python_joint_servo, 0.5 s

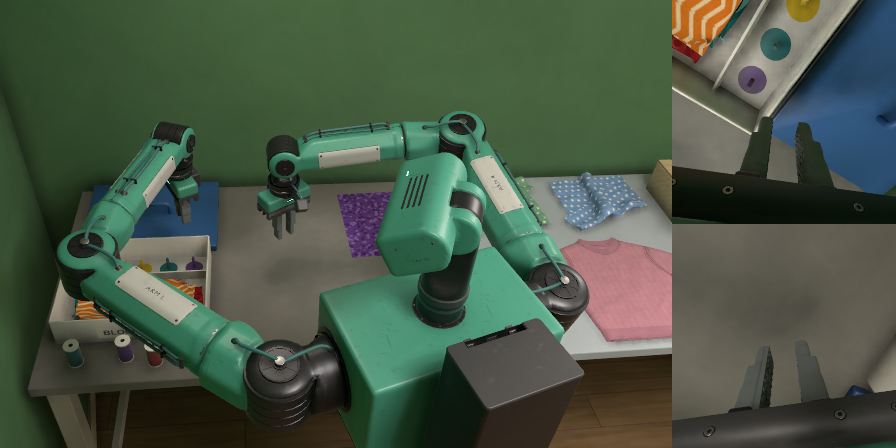R joints 103 8 -100 84 103 -83 60, 582 69 132, 0 0 -100, -26 97 0, 21. L joints 96 38 -92 75 93 -92 -43, 710 271 135, 1 0 -100, 99 17 1, 21. Torso joints 537. Base. Camera -485 436 1136, 68 -32 -66, -38 -92 5
right.servo_j([1.790, 0.133, -1.740, 1.470, 1.793, -1.453, 1.044])
right.gripper.move(0.021)
left.servo_j([1.668, 0.660, -1.603, 1.314, 1.629, -1.603, -0.748])
left.gripper.move(0.021)
torso.move(0.537)
base.move(0.000, 0.000, 0.000)

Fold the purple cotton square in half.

right.servo_j([1.817, 0.404, -1.770, 1.728, 1.770, -1.431, 0.958])
right.gripper.move(0.027)
left.servo_j([1.667, 0.565, -1.600, 1.452, 1.635, -1.591, -0.428])
left.gripper.move(0.028)
